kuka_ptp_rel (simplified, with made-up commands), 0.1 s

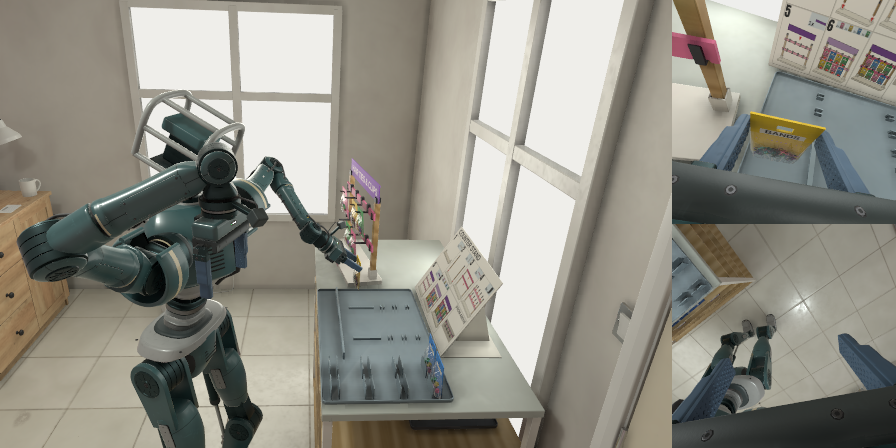R joints 166 57 -129 97 -50 115 -145, 333 -338 509, 1 0 -100, 0 -100 0, 110. L joints 61 105 -99 135 2 -51 -78, 360 480 147, 71 37 -60, 46 -89 0, 69. Torso joints 491. Base. Camera 753 -998 933, -28 88 -38, 95 32 3

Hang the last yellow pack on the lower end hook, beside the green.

L: PTP_REL {A1 -0.32, A2 4.46, A3 -1.02, A4 -0.83, A5 -2.01, A6 5.21, A7 0.69}
L: GRIP(65.1)
